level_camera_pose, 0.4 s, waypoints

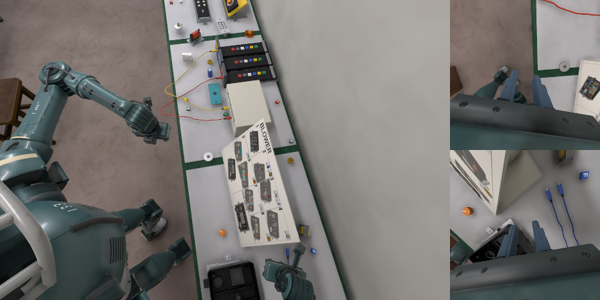R 195 800 -100, 2 99 15, 97 2 -24, 28. L -216 744 327, 2 99 14, 99 0 -12, 28. Base. Camera 948, 3 94 35, 100 -3 0
R549700225502599515597502476028 L446686332502599514599500488028 B500500500

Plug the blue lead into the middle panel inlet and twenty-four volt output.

R563710224501599515599501490028
